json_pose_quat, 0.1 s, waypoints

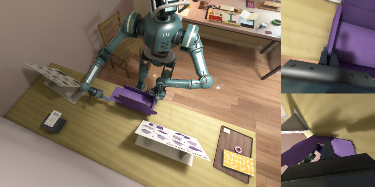R 569 -226 69, -7 78 -62, -24 -61 -75, 0. L 432 126 44, 32 0 -95, 0 -100 0, 9. Base. Camera 854 187 1007, -41 -18 -89, -38 93 -2
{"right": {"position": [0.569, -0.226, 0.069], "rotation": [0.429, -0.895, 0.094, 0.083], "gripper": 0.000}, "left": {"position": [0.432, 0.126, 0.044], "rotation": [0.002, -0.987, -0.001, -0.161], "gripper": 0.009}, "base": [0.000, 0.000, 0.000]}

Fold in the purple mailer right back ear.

{"right": {"position": [0.577, -0.235, 0.053], "rotation": [0.388, -0.922, 0.001, -0.001]}, "left": {"position": [0.431, 0.127, 0.038], "rotation": [-0.006, -0.987, -0.006, -0.160], "gripper": 0.000}}
